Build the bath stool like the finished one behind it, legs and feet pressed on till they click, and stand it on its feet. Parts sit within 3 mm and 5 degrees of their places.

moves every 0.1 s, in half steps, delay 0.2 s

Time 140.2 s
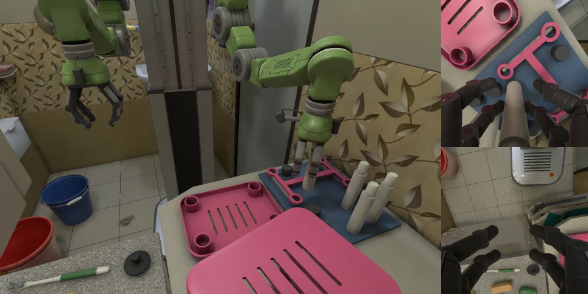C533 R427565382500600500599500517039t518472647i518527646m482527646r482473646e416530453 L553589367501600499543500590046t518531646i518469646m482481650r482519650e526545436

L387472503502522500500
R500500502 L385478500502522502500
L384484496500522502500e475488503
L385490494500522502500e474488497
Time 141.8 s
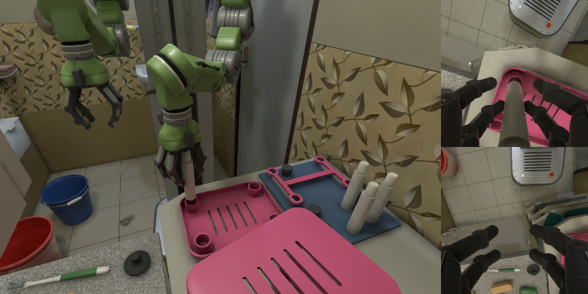C533 R426565382500600500599500517039t518472647i518527646m482527646r482473646e416530453 L479593362500600501579499561046t518531646i518469646m482481650r482519650e504546433

hold
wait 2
L504500501
hold
hold
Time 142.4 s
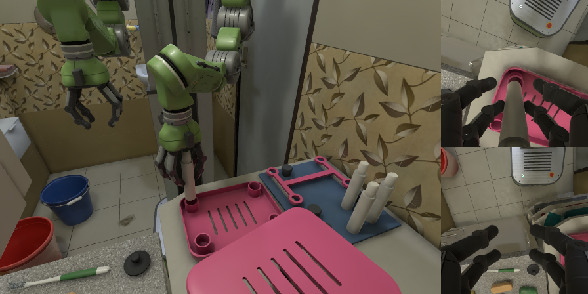C533 R427565382500600500599500517039t518472647i518527646m482527646r482473646e416530453 L479593362500600500579500561046t518531646i518469646m482481650r482519650e504546433

hold
L501508506
L500518508498502500500
L501518506
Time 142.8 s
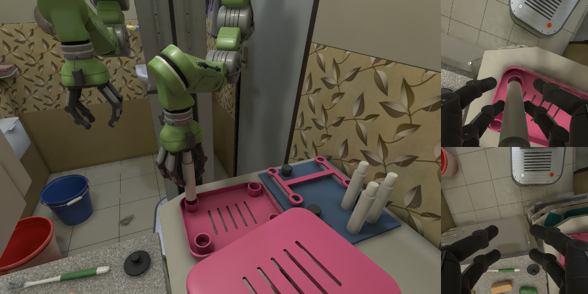C533 R427565382500600500599500517039t518472647i518527646m482527646r482473646e416530453 L480593362500600500579500561046t518531646i518469646m482481650r482519650e504546433

L501512504
L502512502
L502516502
L500518500
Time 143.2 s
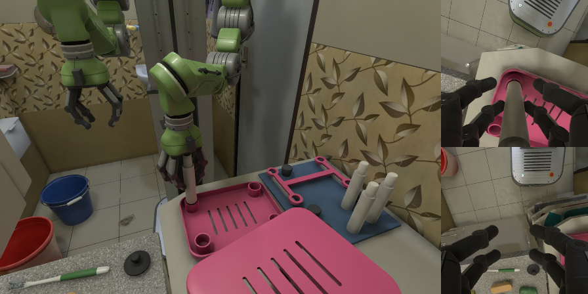C533 R427565382500600500599500517039t518472647i518527646m482527646r482473646e416530453 L480597363500600500580500560046t518531646i518469646m482481650r482519650e505547434

L500518502
L502520502
L502520502
L500512502
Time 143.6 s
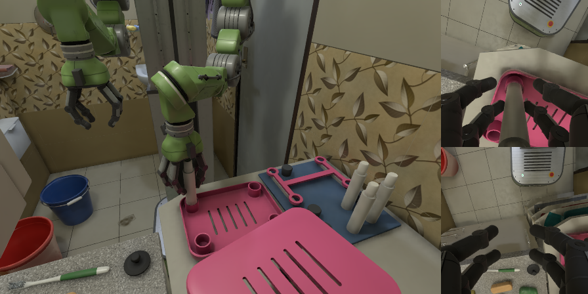C533 R427565382500600500599500517039t518472647i518527646m482527646r482473646e416530453 L480601363500600500580500560046t518531646i518469646m482481650r482519650e505549434

hold
hold
L502498502
L502500502m500513496r500487496
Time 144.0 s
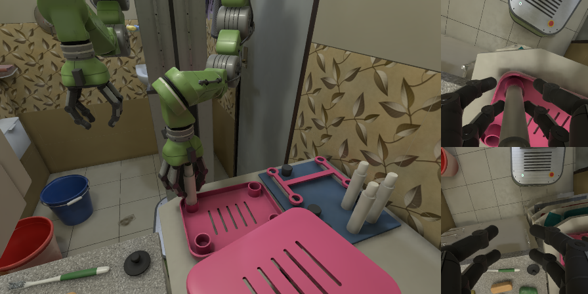C533 R427565382500600500599500517039t518472647i518527646m482527646r482473646e416530453 L480603363500600500580500560046t518531646i518469646m482481650r482519650e505549435

L502506502m500504499r500496499
L500514502m500499500r500501500
L499524504t500502500i500498500m500499500r500501500
L502528502t500503500i500497500m500498500r500502500
L502522502t500504500i500496500m500498500r500502500
L503528507t500505500i500494500m500495499r500505499
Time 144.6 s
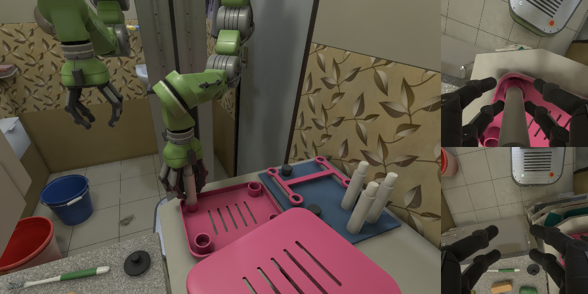C533 R427565382500600500599500517039t518472647i518527646m482527646r482473646e416530453 L479606363500600500580500560047t518531646i518469646m482479650r482521651e505550435

L502530509t500503500i500497500m500494497r500506497
L502532509t500501500i500499500m500492497r500508497
L502534509t500498500i500502500m500492497r500507497
Lt500496501i500504501m500495499r500504499
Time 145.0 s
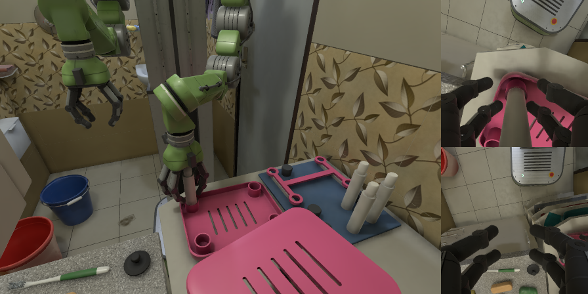C533 R427565382500600500599500517039t518472647i518527646m482527646r482473646e416530453 L479607362500600498580502560057t518536646i518464646m482475649r482525649e505550435

Lt500495500i500505500
hold
L504526511t500498500
L504490511
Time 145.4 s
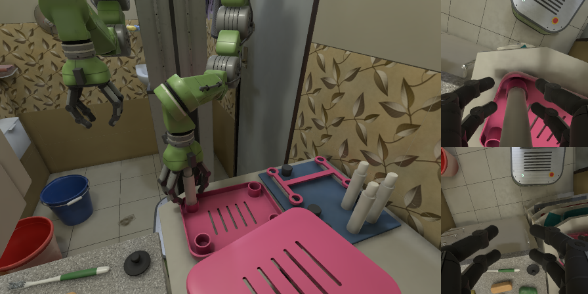C533 R427565382500600500599500517039t518472647i518527646m482527646r482473646e416530453 L479607361500600497580502560050t518533647i518467647m482469647r482531647e505550435

L502444511
L499404504
L499384504
R501496506498500500500 L501382504
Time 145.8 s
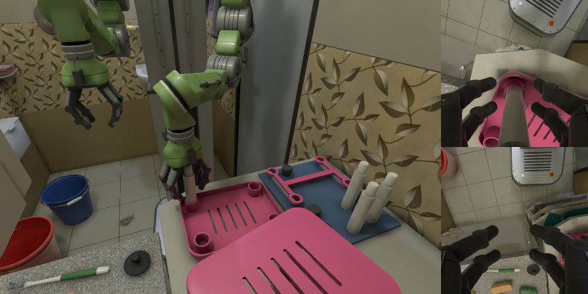C533 R427565381500600500599500517039t518472647i518527646m482527646r482473646e416530453 L479603363500600500580500560046t518531647i518469646m482469647r482532647e505550435

L504384499m500501500
L526396493
L551412490502498500500
L579430492
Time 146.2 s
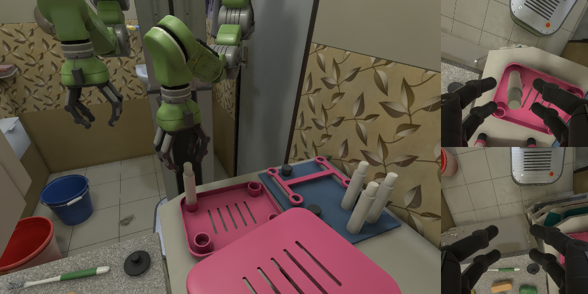C533 R427564382500600500599500517039t518472647i518527646m482527646r482473646e416530453 L480579363500600499580501560046t518531647i518469646m482469647r482532647e504541432

L597446496
L608462500500498498500
L612474501
L614484502
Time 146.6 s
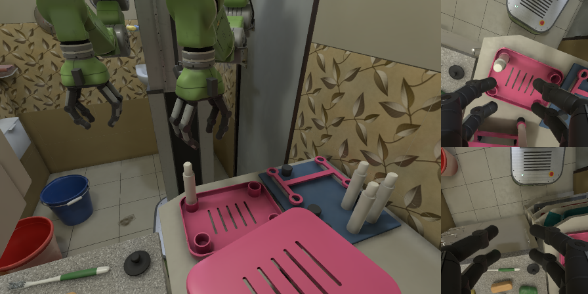C533 R427565381500600500599500517039t518472647i518527646m482527646r482473646e416530453 L494564361499600500579501561046t518531647i518469646m482469647r482532647e509529431

L612492501
L613498499500498498500
L613500499
R500500502 L614504502
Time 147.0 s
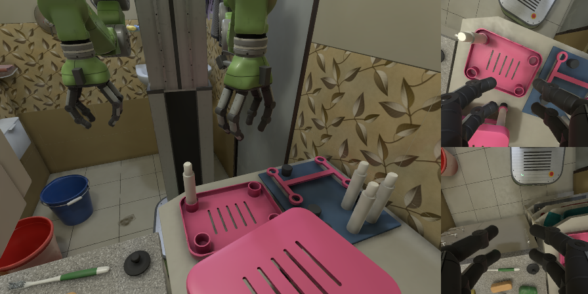C533 R427564382500600500599500517039t518472647i518527646m482527646r482473646e416530453 L518560361500600500579501562046t518531647i518469646m482469647r482532647e516525433

L614510502
L612514503
L610516503498498498500
L610524503
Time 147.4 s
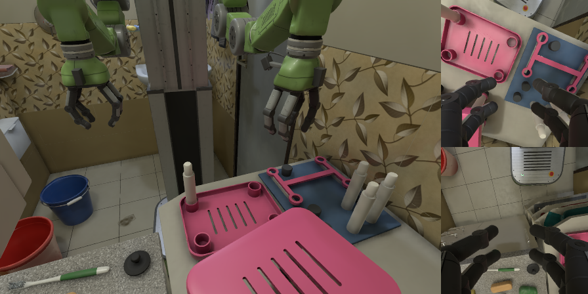C533 R427565382500600500599500517039t518472647i518527646m482527646r482473646e416530453 L542561361499600500578500562046t518531647i518469646m482469647r482532647e523525431

L608532500500498500500
L604540502500498500500
L598546502498498498500
L579550503
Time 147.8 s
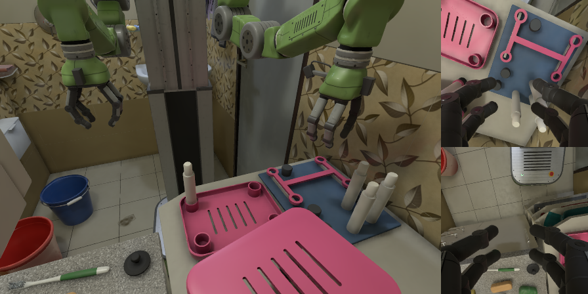C533 R427565382500600500599500517039t518472647i518527646m482527646r482473646e416530453 L565566361499600500578501563046t518531647i518469646m482469647r482532647e532527426

L559546502
L531528500
hold
L498498502
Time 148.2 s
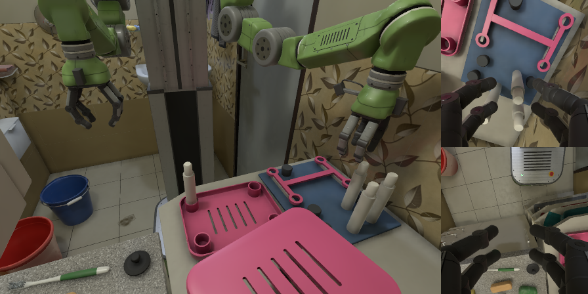C533 R427565382500600500599500517039t518472647i518527646m482527646r482473646e416530453 L583576362499600500577500564046t518531647i518469646m482469647r482532647e541530424

hold
hold
hold
L496500501
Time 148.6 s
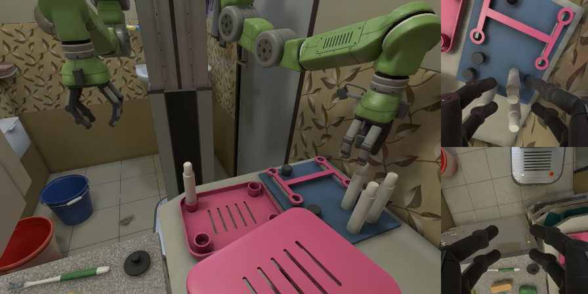C533 R427565382500600500599500517039t518472647i518527646m482527646r482473646e416530453 L585577362500600500577500564046t518531647i518469646m482469647r482532647e541531423

hold
hold
L498498502
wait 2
L498508502
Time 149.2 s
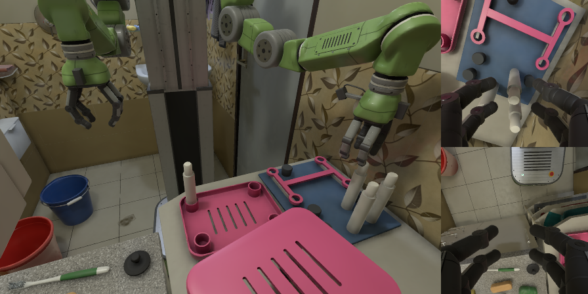C533 R427565382500600500599500517039t518472647i518527646m482527646r482473646e416530453 L584578361500600500577500564046t518531647i518469646m482469647r482532647e541531424

L498518500
L500528500
L500534502
L500546502
L500556502
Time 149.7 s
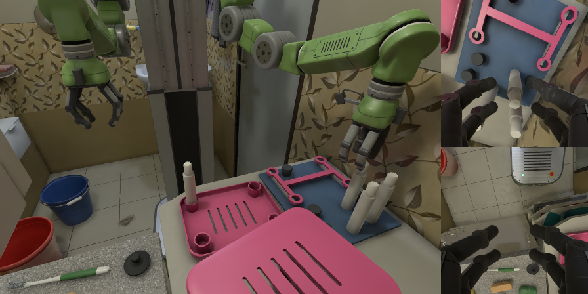C533 R427565382500600500599500517039t518472647i518527646m482527646r482473646e416530453 L584581361500600500577500564046t518531647i518469646m482469647r482532647e541533424

L500562502
L498560502
L498554502
L498544502
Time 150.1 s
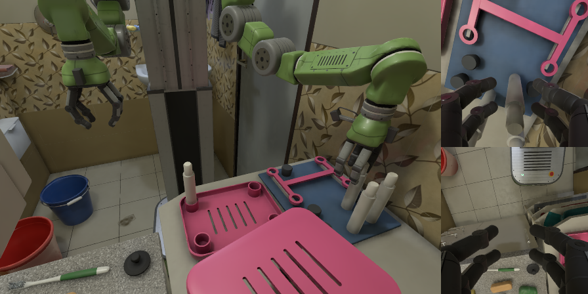C533 R427565382500600500599500517039t518472647i518527646m482527646r482473646e416530453 L584593361500600500577500564046t518531647i518469646m482469647r482532647e540537424

L500530502
L499520504
L497510503
hold
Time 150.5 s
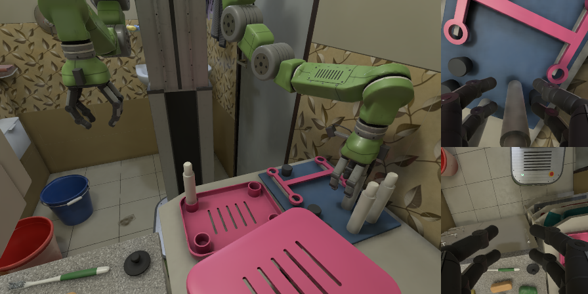C533 R427565382500600500599500517039t518472647i518527646m482527646r482473646e416530453 L584603361500600500577500564046t518531647i518469646m482469647r482532647e540540425

hold
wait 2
Lm500509500r500491500
Lm500512501r500487501
Lm500512501r500487501
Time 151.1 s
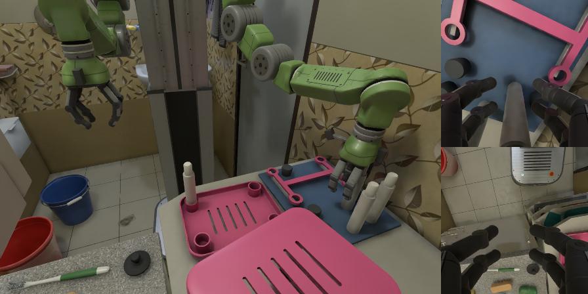C533 R427565382500600500599500517039t518472647i518527646m482527646r482473646e416530453 L584604361500600500577500564046t518531647i518469646m482469647r482532647e540541425

Lm500513500r500486500
Lm500515498r500485498
Lm500516498r500483497
Lm500517496r500482496
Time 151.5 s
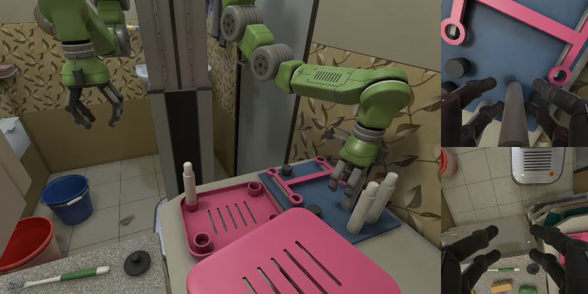C533 R427565382500600500599500517039t518472647i518527646m482527646r482473646e416530453 L584604361500600500577500564046t518531647i518469646m482480648r482520649e540541425

hold
hold
L478482499
L456462497
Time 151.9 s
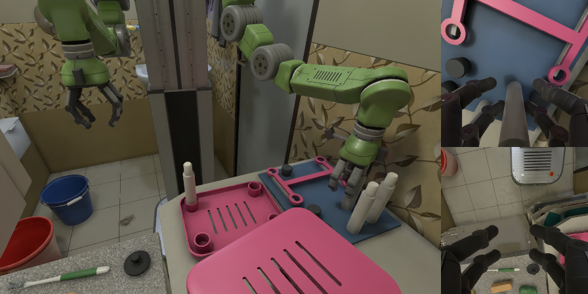C533 R427565382500600500599500517039t518472647i518527646m482527646r482473646e416530453 L584604361500600499577500564046t518531647i518469646m482481650r482520651e540541425

L441448489
L430442485
L418440481
L413442477
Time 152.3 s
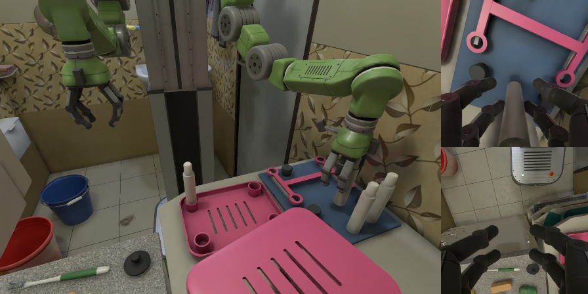C533 R427565382500600500599500517039t518472647i518527646m482527646r482473646e416530453 L575596360500600499577500564046t518531647i518469646m482481650r482519651e536541426

L407448474
L404452471
L400460471
L396466468
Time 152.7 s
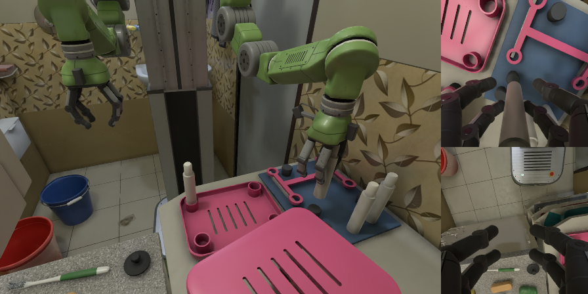C533 R427565382500600500599500517039t518472647i518527646m482527646r482473646e416530453 L557585354501600500577500564046t518531647i518469646m482481650r482519651e530538425

L393474467
L392484469
L392494471
L392502469
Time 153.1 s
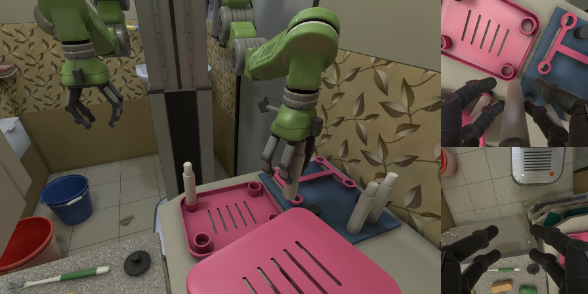C533 R427565382500600500599500517039t518472647i518527646m482527646r482473646e416530453 L535578347501600500577500564046t518531647i518469646m482481650r482519651e523536421

L392510469500498502500e461494471
L396518470e460492475
L401526473
L411532477
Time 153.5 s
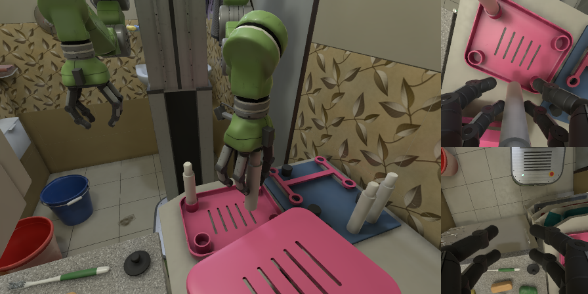C533 R427565382500600500599500517039t518472647i518527646m482527646r482473646e416530453 L512580340500600500576499565046t518531647i518469646m482481650r482519651e515535415

L423538479
L434542482
L452542488
L467538491
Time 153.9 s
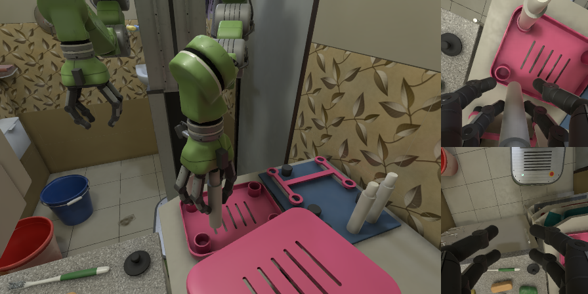C533 R426565382500600500599500517039t518472647i518527646m482527646r482473646e416530453 L494587334500600501576499565046t518531647i518469646m482481650r482519651e507535410

L486524497
L498508502
hold
hold
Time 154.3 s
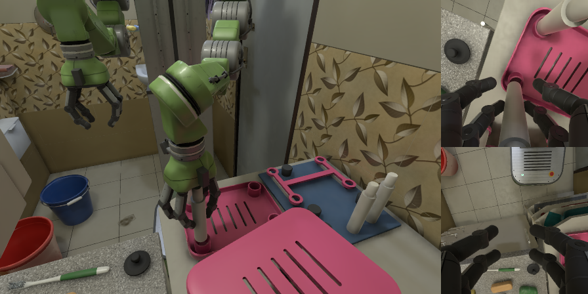C533 R426565382500600500599500517039t518472647i518527646m482527646r482473646e416530453 L488594332500600500576500565046t518531647i518469646m482481650r482519651e503535408

hold
hold
L502498500
L504498501
hold
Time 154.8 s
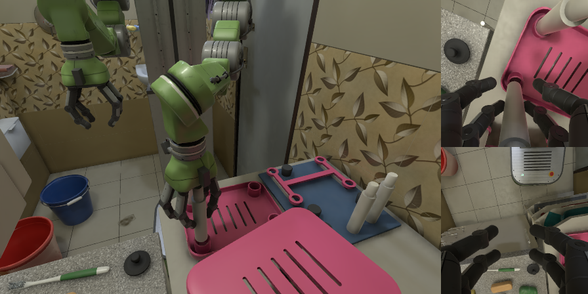C533 R427565382500600500599500517039t518472647i518527646m482527646r482473646e416530453 L488594332500600500576500565046t518531647i518469646m482481650r482519651e503536408

hold
hold
L501506506
L500514508
L501516506
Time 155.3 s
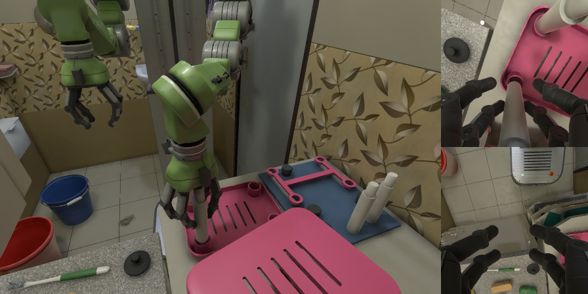C533 R427565382500600500599500517039t518472647i518527646m482527646r482473646e416530453 L488594332500600500576500565046t518531647i518469646m482481650r482519651e504536408

L500512502500502500500
L500512502
L502514502
L501518504
